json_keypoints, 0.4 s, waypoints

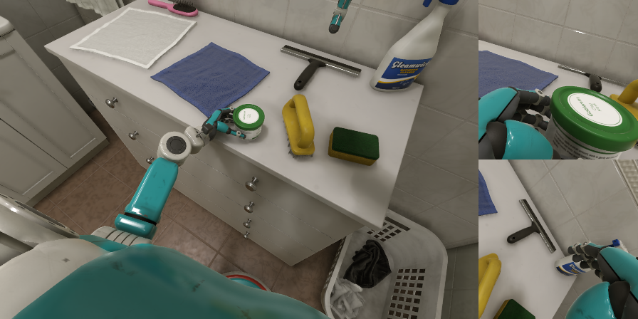R 406 44 283, 0 1 -100, 100 2 0, 63, tips 10 -21 73, 14 83 74, 3 83 75, -8 83 72, -20 79 59. L 400 170 34, 51 -80 -32, -86 -50 -12, 50, tips 9 1 83, 13 -61 83, 3 -58 83, -9 -55 80, -18 -54 72. Camera 99 31 404, 48 23 -85, 43 -90 0
{"right": {"points": [405.5, 42.9, 403.3, 363.9, 43.0, 283.3, 447.3, 44.6, 283.4], "thumb": [10.1, -21.3, 73.4], "index": [13.7, 83.3, 73.6], "middle": [2.5, 83.1, 74.8], "ring": [-8.4, 83.4, 71.9], "little": [-19.6, 79.3, 58.9]}, "left": {"points": [338.8, 266.0, 72.5, 369.6, 152.6, 29.6, 430.1, 187.6, 38.2], "thumb": [8.9, 0.7, 83.0], "index": [13.2, -60.6, 82.7], "middle": [2.6, -58.5, 82.5], "ring": [-8.6, -54.6, 80.3], "little": [-18.0, -54.1, 72.0]}}

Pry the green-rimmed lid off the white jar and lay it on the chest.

{"right": {"points": [406.4, 67.8, 332.6, 365.4, 68.4, 212.4, 447.6, 82.0, 213.3], "thumb": [10.1, -8.2, 80.0], "index": [13.7, 72.6, 78.6], "middle": [2.5, 76.7, 77.7], "ring": [-8.4, 81.6, 73.0], "little": [-19.7, 79.3, 59.0]}, "left": {"points": [342.4, 235.1, 75.4, 379.6, 125.4, 33.6, 427.2, 153.0, 40.3], "thumb": [13.1, -45.2, 72.7], "index": [13.8, -34.3, 78.0], "middle": [2.6, -45.1, 80.4], "ring": [-8.2, -49.8, 80.1], "little": [-18.1, -53.9, 72.0]}}
